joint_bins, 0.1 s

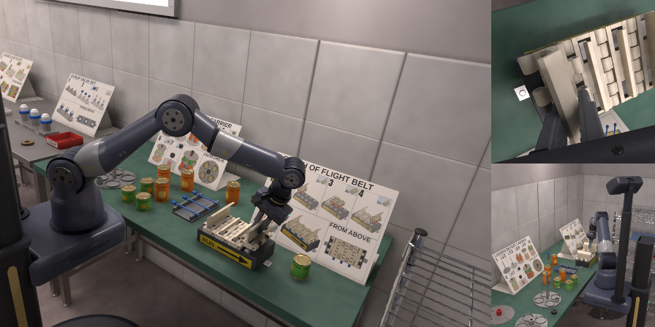R joints 62 60 45 9 93 117, 349 -471 115, -1 34 -94, 0 94 34, 14. Torso joints 530. Base. Camera -426 -869 693, 79 48 -39, 56 -82 11

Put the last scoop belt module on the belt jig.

128 129 129 128 126 128 0 128 128 128 128
